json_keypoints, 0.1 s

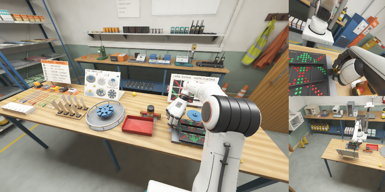R 505 60 75, -6 2 -100, -84 55 6, 17, tips 22 46 177, 34 85 178, 8 84 178, -15 61 80, -31 59 72. Base. Camera 27 176 656, 79 18 -59, 23 -97 0
{"arm": {"points": [512.4, 57.7, 195.0, 520.9, 49.8, 74.2, 490.0, 69.9, 76.3], "thumb": [21.5, 46.2, 176.6], "index": [34.5, 84.8, 178.0], "middle": [8.0, 84.0, 177.8], "ring": [-14.7, 60.7, 79.6], "little": [-31.2, 59.3, 72.3]}, "base": [0.0, 0.0, 0.000]}

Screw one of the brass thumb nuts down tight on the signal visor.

{"arm": {"points": [512.7, 59.5, 196.6, 524.5, 55.5, 75.6, 486.8, 66.4, 78.0], "thumb": [21.7, 45.3, 176.0], "index": [34.4, 87.3, 177.9], "middle": [8.1, 86.5, 177.7], "ring": [-15.0, 61.2, 79.3], "little": [-30.3, 58.9, 72.8]}, "base": [0.0, 0.1, 0.000]}
